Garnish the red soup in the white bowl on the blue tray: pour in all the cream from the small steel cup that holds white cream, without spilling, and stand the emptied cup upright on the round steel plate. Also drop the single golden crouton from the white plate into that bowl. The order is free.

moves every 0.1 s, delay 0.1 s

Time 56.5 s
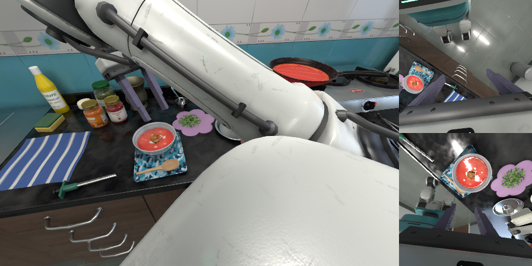C543 R468570345541587471557500582058e474500298 L425537254500600500443500417128e411487182

done
